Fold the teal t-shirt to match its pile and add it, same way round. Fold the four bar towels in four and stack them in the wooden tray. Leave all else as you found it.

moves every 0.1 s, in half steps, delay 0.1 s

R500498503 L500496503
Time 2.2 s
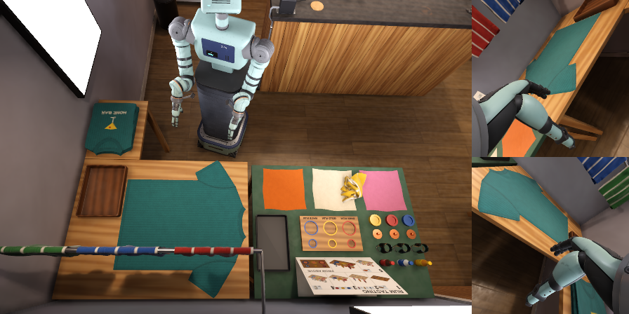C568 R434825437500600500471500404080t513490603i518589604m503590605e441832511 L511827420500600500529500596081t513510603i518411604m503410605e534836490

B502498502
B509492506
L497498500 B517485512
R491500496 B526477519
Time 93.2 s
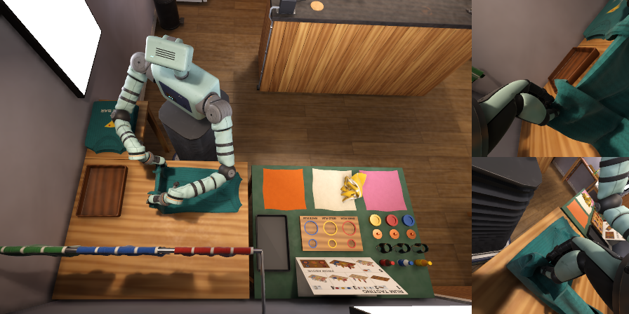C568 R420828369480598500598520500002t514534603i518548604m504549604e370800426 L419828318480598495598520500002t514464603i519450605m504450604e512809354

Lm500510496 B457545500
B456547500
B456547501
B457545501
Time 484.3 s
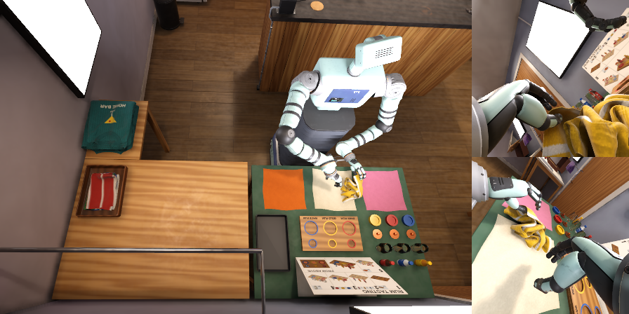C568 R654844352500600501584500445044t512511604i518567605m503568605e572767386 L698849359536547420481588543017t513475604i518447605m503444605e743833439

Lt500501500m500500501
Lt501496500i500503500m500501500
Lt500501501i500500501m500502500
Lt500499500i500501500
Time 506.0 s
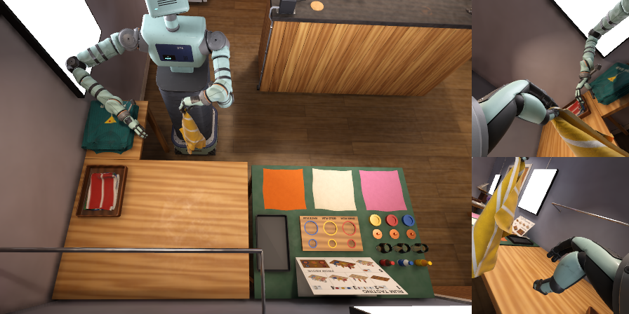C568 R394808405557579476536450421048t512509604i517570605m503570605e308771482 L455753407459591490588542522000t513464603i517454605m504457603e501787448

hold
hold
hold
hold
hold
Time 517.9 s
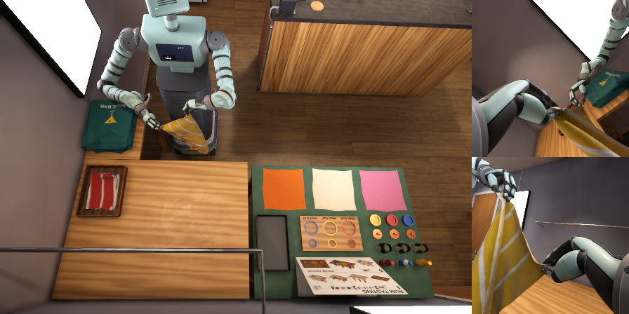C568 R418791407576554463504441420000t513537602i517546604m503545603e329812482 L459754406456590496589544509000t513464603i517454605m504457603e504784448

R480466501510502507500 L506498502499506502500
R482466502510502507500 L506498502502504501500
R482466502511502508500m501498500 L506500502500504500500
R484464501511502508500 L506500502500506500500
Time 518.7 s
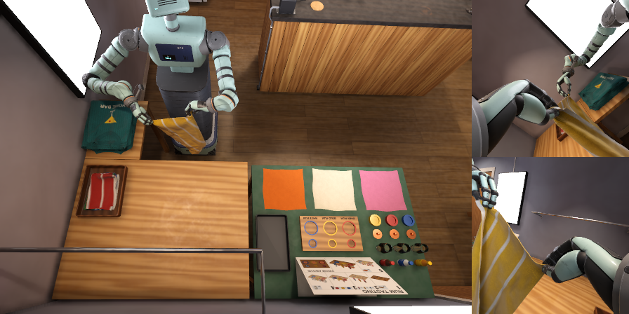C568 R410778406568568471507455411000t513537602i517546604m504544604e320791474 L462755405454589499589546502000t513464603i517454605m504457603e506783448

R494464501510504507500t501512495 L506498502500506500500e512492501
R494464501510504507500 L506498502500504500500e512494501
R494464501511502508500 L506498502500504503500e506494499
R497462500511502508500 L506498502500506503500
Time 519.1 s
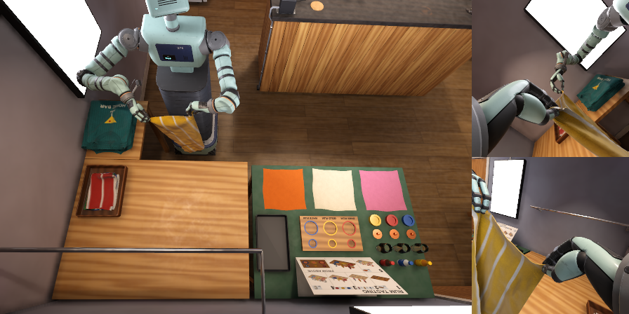C568 R408771406563574475507463407000t513537602i517546604m504544604e319780470 L463755405454589501589546498000t513464603i517454605m504457603e508782448

R497462500510502507500 L507500500500506500500
R497462500510502507500i499489496 L507500500500506500500
R497460500510502507500 L504498501500504500500
R497460500510502507500i500489496 L504498501499504502500
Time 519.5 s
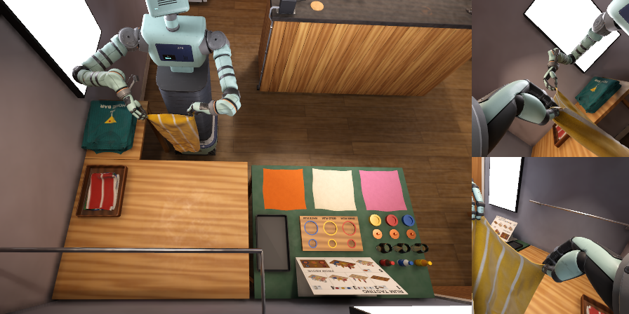C568 R408763406559579481507471405000t513537602i517546604m504544604e320770467 L464756405453588503588547494000t513464603i517454605m504457603e509781448

R499462502510502507500t502512495 L506498502499506502500
R500468503508502506500m500498499
R502476501507502505500 L503496502500502500500
R502486501m500498499 L503498502500502500500
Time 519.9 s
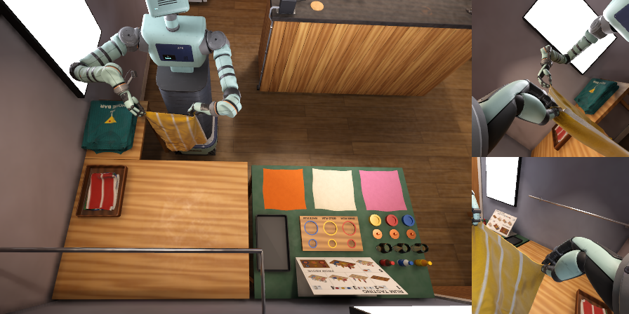C568 R407756405554583486507479403000t514537602i518545605m504544603e322759464 L465756404453588504588547491000t513464603i517454605m504457603e509780448

R500494503t501513494m500498499
hold
Ri498489495
hold
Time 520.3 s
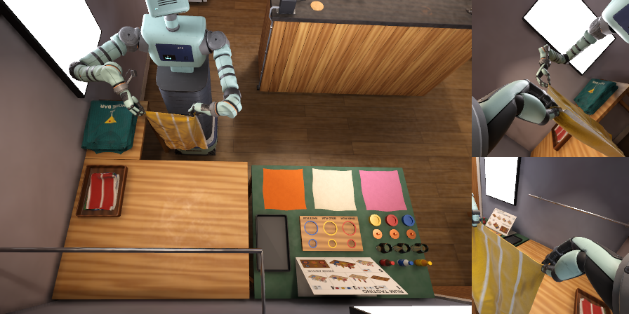C568 R407756405554583486507479402000t514537602i518545605m504543603e322759464 L465756404453588505588547491000t513464603i517454605m504457603e510780448

R500496503 L500496503
hold
hold
hold
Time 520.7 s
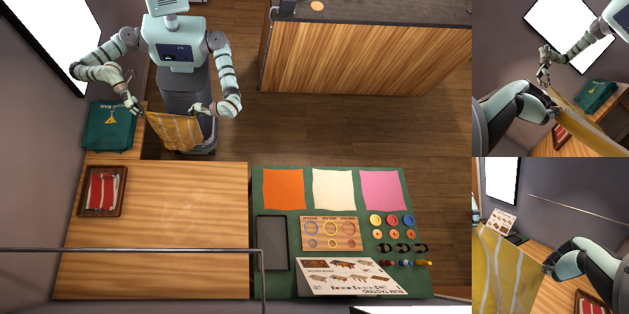C568 R407756405554583486507479402000t513537602i516545605m504543603e322759464 L465756404453588505588547491000t513464603i517454605m504457603e510779448

hold
hold
hold
hold
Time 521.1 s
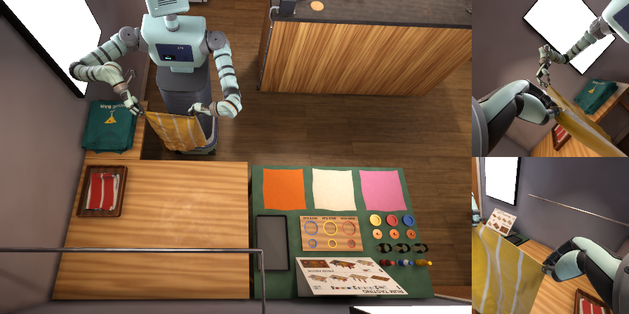C568 R407756405554583486507479402000t513537602i516545605m504543603e322759464 L465756404453588505588547491000t513464603i517454605m504457603e510779448

hold
hold
hold
hold
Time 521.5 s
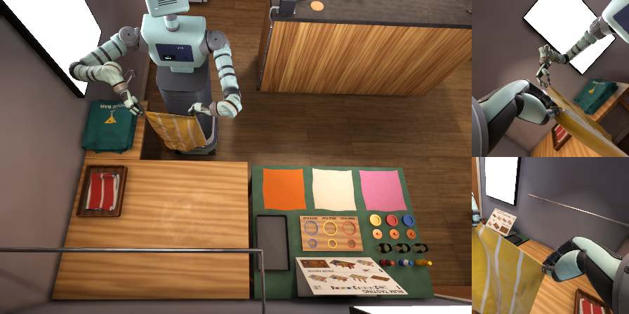C568 R407756405554583486507479402000t513537602i516545605m504543603e322759464 L465756404453588505588547491000t513464603i517454605m504457603e510779448

hold
hold
hold
hold
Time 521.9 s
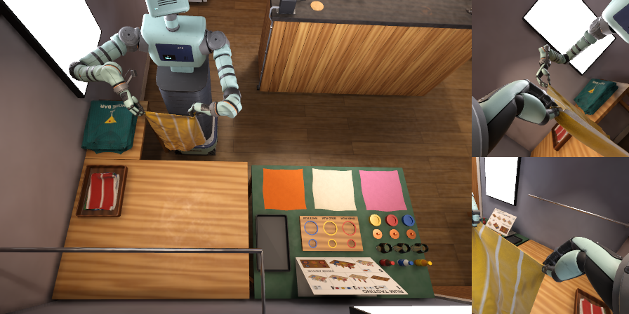C568 R407756405554583486507479402000t513537602i516545605m504543603e322759464 L465756404453588505588547491000t513464603i517454605m504457603e510779448

hold
hold
hold
hold
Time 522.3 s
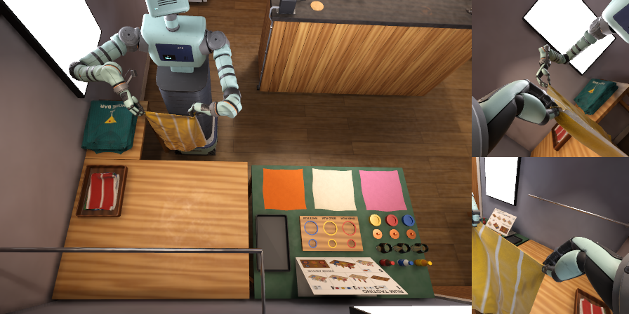C568 R407756405554583486507479402000t513537602i516545605m504543603e322759464 L465756404453588505588547491000t513464603i517454605m504457603e510779448

hold
hold
hold
hold
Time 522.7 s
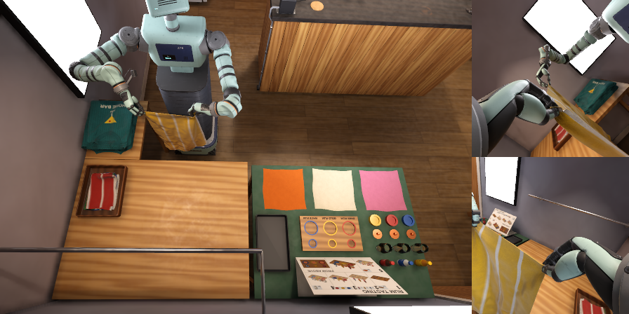C568 R407756405554583486507479402000t513537602i516545605m504543603e322759464 L465756404453588505588547491000t513464603i517454605m504457603e510779448

hold
hold
hold
hold
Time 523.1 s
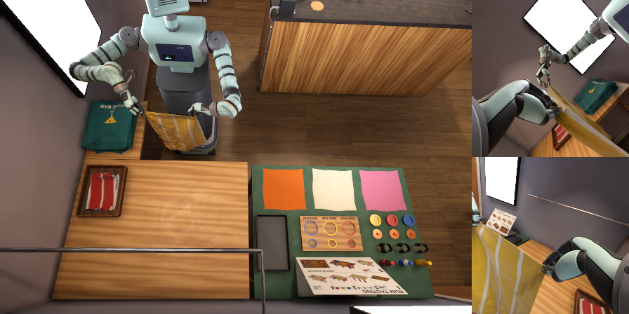C568 R407756405554583486507479402000t513537602i516545605m504543603e322759464 L465756404453588505588547491000t513464603i517454605m504457603e510779448

hold
hold
hold
hold
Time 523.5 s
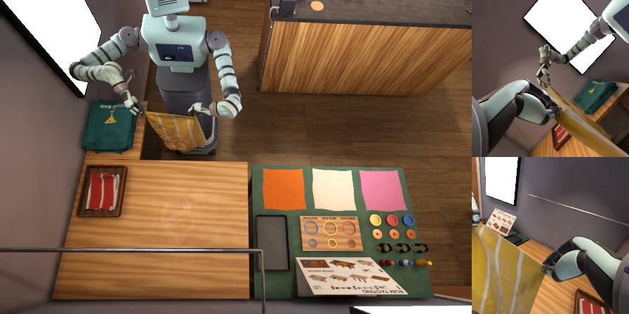C568 R407756405554583486507479402000t513537602i516545605m504543603e322759464 L465756404453588505588547491000t513464603i517454605m504457603e510779448

hold
hold
R500508503 L500508503
R500520503 L499520504498498499500
R499534502502500501500 L498534503e507528510
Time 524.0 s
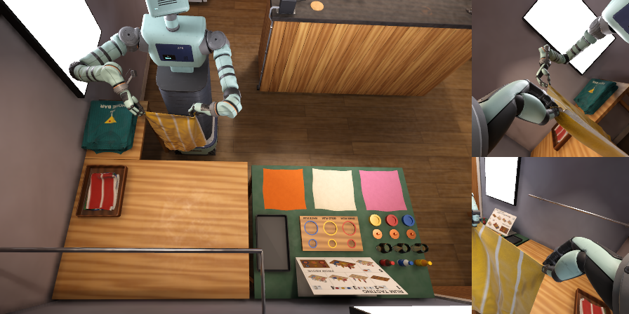C568 R407757405554583486507479402000t513537602i516545605m504543603e322760464 L465757404453588505588547491000t513464603i517454605m504457603e510780448

R499544502503500502500 L499546502497498500500
R500548500 L499548502497496500500
R500550500502500501500 L499548502
R497550500 L499548502497498500500
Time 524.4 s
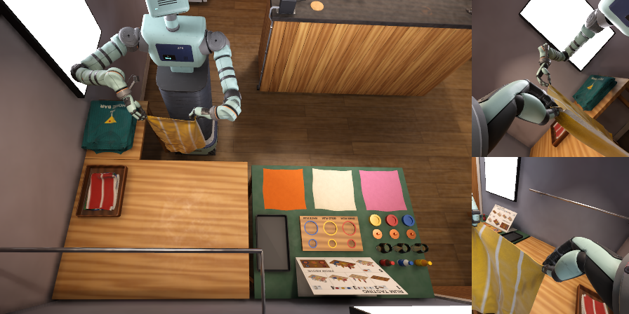C568 R407766405553584487507480402000t513537602i516545605m504543603e321765465 L465766404453588502588547492000t513464603i517454605m504457603e510788451

R497548500500500503500 L497546500497498500500
R497548500502500504500 L497548500498498499500e482538514
R498548499 L497548500498496499500
R498548499502502501500 L497548500497496500500
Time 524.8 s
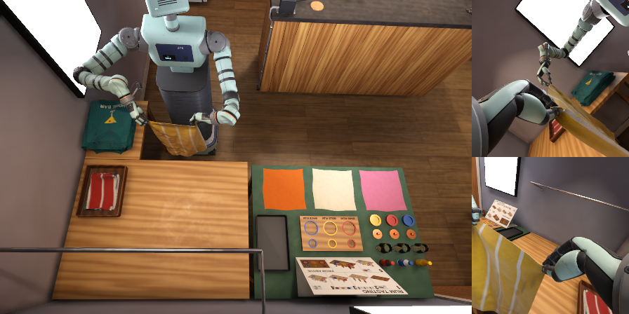C568 R406778405552585488508482402000t513537602i516545605m504543603e320771466 L464778404453588500588547493000t513464603i517454605m504457603e508797454

R498548499502502501500 L497548500496496499500
R498548499503500502500 L499548502494496498500
R498548499 L500548500494496498500e474534519
R500548497502500501500 L498548499493494500500
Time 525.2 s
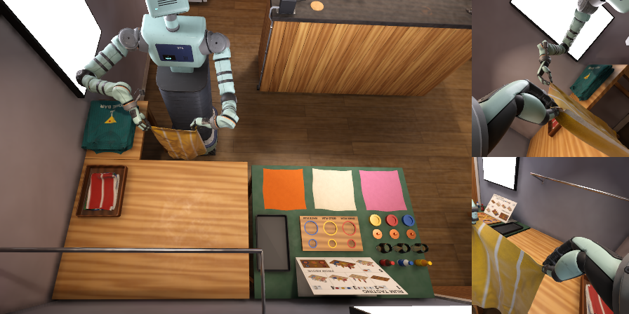C568 R406789404551585490507484402000t513538602i516545605m504543603e320778468 L464789403453588496588547495000t513464603i517454605m504457603e505805458

R498548496503500502500 L497548498493494500500
R496548495 L497550498494494498500
R496550495502502501500 L498550496494494498500e492524521
R499548494502502501500 L498548496493496500500e502522521
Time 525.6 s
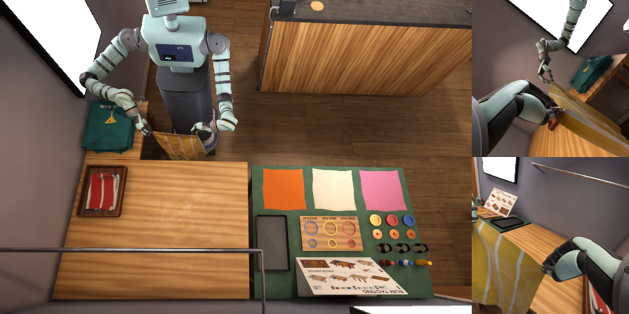C568 R405801402550586491508486401000t513538602i516546605m504543603e321784469 L463801402454588489589546496000t513464603i517454605m504457603e499813463

R497548493502500504500 L499548494493496500500e501520520
R497548493 L497548493493494500500e499520519
R499546492502500501500 L497546493493494500500e501520520
R497546490503500502500 L497546493493494500500e502518518
